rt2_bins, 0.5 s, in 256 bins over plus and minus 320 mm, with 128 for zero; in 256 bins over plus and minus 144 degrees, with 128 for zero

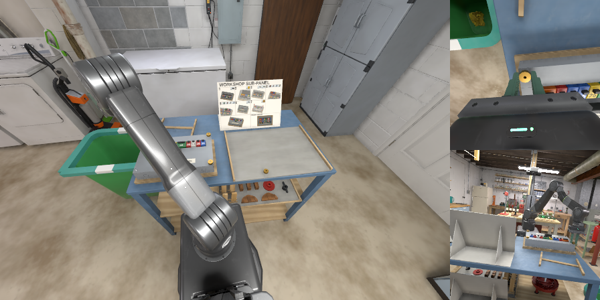R 588 314 97, 0 0 -100, -6 -100 0, 24. Camera -90 -12 667, 66 -12 -74, -18 -98 0

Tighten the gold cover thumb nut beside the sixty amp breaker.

0 128 128 128 128 128 77 222
